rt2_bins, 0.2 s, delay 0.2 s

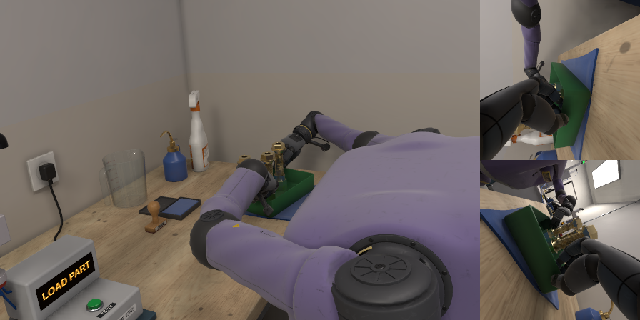R 511 -566 52, 46 37 -80, 0 91 42, 6, tips 17 32 105, 26 53 107, 7 53 107. L 486 -318 56, 59 -33 -74, 33 93 -15, 5, tips 15 -33 104, 26 -54 107, 7 -54 107. Camera 39 660 532, 42 -85 -32, -90 -43 -6

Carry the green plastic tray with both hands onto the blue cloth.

0 119 118 149 128 128 128 175 128 128 128 128 128 128 128 128 128 126 145 149 128 128 128 173 128 128 128 128 128 128 128 128 128
